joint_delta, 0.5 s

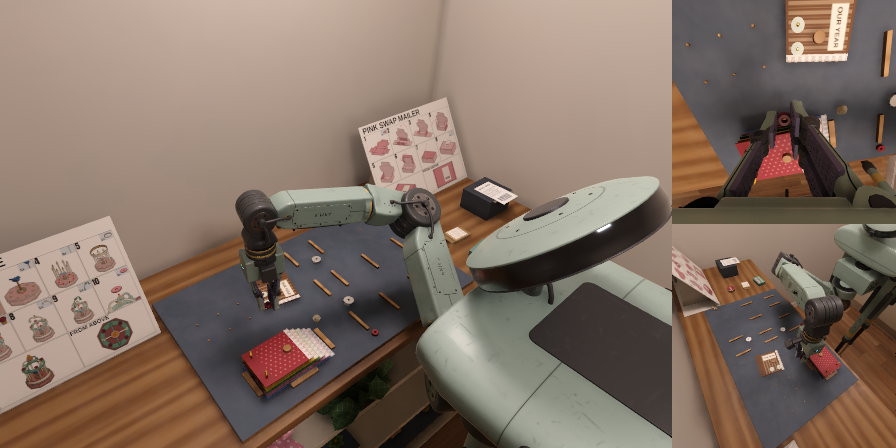R joints 34 117 -71 102 -59 101 89, 625 180 935, 0 0 -100, -24 -97 0, 15. Torso joints 500. Base. Camera -26 522 1685, 62 -51 -60, -64 -77 1

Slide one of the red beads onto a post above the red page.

R367481526528495514655497 B500500500
